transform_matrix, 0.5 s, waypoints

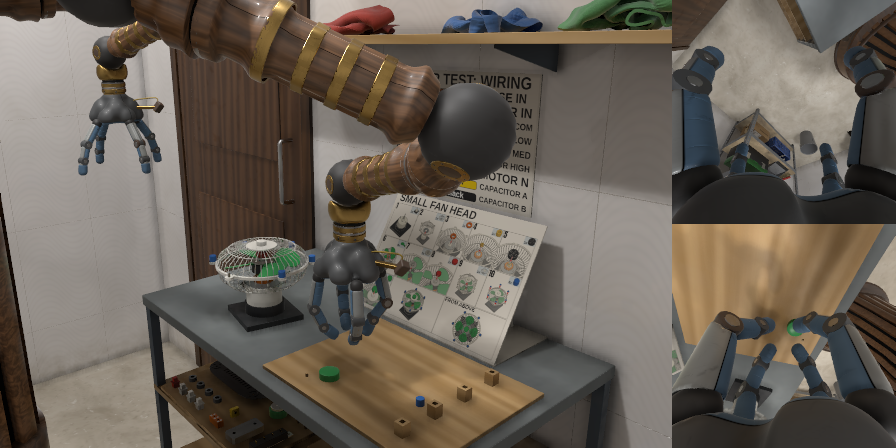R 509 -256 109, 0 0 -100, -78 63 0, 42, tips 0 -31 179, 31 0 179, 0 30 179, -31 0 179. L 561 560 325, 0 0 -100, 0 -100 0, 195, tips 0 110 179, 110 0 179, 0 -110 179, -110 0 179. Base. Camera -330 -930 634, 73 62 -28, 64 -77 -1
right matrix: -0.630 -0.777 0.000 0.509 -0.777 0.630 0.002 -0.256 -0.002 0.001 -1.000 0.109; gripper: 0.042; thumb: 0.000 -0.031 0.179; index: 0.031 0.000 0.179; middle: 0.000 0.030 0.179; ring: -0.031 0.000 0.179
left matrix: 1.000 0.000 -0.002 0.561 0.000 -1.000 0.000 0.560 -0.002 0.000 -1.000 0.325; gripper: 0.195; thumb: 0.000 0.110 0.179; index: 0.110 0.000 0.179; middle: 0.000 -0.110 0.179; ring: -0.110 0.000 0.179
base: 0.000 0.000 0.000

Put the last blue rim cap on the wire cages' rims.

right matrix: -0.756 -0.655 -0.003 0.508 -0.655 0.756 0.000 -0.400 0.002 0.002 -1.000 0.053; ring: -0.030 0.000 0.178
left matrix: 1.000 0.001 -0.001 0.561 0.001 -1.000 0.000 0.559 -0.001 0.000 -1.000 0.325
